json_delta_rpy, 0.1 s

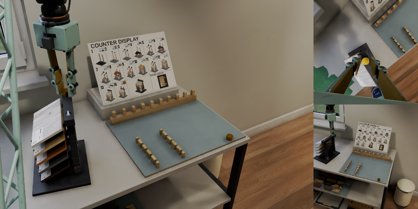R 641 -282 303, 0 1 -100, -78 -63 0, 37. Base. Camera -311 -94 809, 73 -44 -53, -50 -86 2

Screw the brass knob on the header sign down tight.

{"arm": {"rotation": {"roll": 0.0, "pitch": -0.1, "yaw": 9.0}}}
